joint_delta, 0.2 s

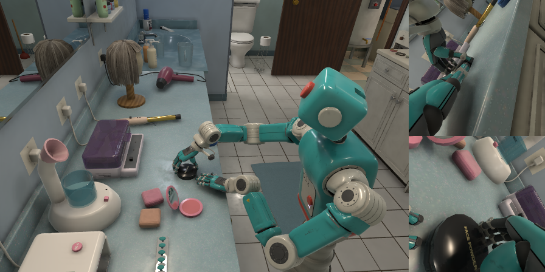R joints 53 45 -34 96 49 -70 15, 449 -185 830, 8 3 -100, 96 26 9, 63, tips 10 -13 79, 14 63 83, 2 59 83, -8 57 80, -18 58 72. L joints 44 6 -62 105 8 -65 33, 353 -116 797, 26 -22 -94, -72 60 -34, 18, tips 37 -69 49, 17 -95 64, 3 -99 70, -12 -96 64, -26 -81 57. Torso joints 255. Camera 452 565 1483, -7 -83 -56, -100 7 3

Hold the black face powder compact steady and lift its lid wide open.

R499500500500499501500487t499506502i500491501m501491499r500500500 L501499500498500500499499t500500500i500500500m500498497r500500500l500500499
